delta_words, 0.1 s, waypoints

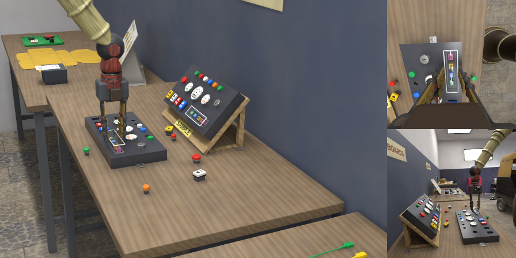R -235 609 1423, 0 100 0, -92 0 -40, 35. Camera 1545, 1 38 93, 100 -2 0

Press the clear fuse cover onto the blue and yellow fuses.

R right 1 down 1 near 1 close 34
